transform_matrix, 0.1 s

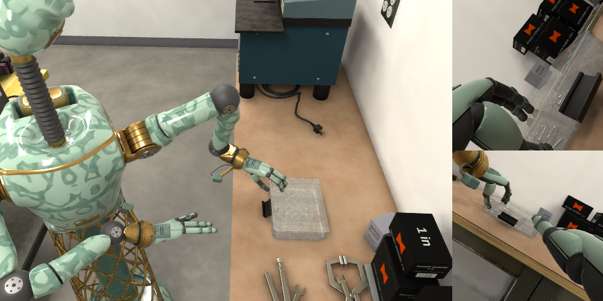R 236 214 29, -14 49 -86, 46 80 38, 24, tips 47 87 63, 22 118 84, 4 129 86. L 218 500 44, 37 43 -82, -71 -44 -55, 41, tips 13 -13 104, 18 -67 106, 4 -66 105. Camera 781 41 856, -64 35 -68, 47 88 0
right matrix: -0.874 0.465 -0.140 0.236 0.346 0.799 0.492 0.214 0.341 0.382 -0.859 0.029; gripper: 0.024; thumb: 0.047 0.087 0.063; index: 0.022 0.118 0.084; middle: 0.004 0.129 0.086
left matrix: 0.601 -0.708 0.371 0.218 -0.787 -0.444 0.428 0.500 -0.138 -0.549 -0.824 0.044; gripper: 0.041; thumb: 0.013 -0.013 0.104; index: 0.018 -0.067 0.106; middle: 0.004 -0.066 0.105

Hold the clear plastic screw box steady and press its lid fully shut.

right matrix: -0.866 0.483 -0.130 0.242 0.366 0.789 0.493 0.206 0.341 0.379 -0.860 0.031; thumb: 0.047 0.088 0.063; index: 0.022 0.120 0.081; middle: 0.004 0.129 0.085
left matrix: 0.600 -0.714 0.362 0.216 -0.788 -0.449 0.421 0.499 -0.138 -0.538 -0.832 0.046; gripper: 0.065; thumb: 0.012 0.001 0.104; index: 0.019 -0.077 0.105; middle: 0.004 -0.080 0.105
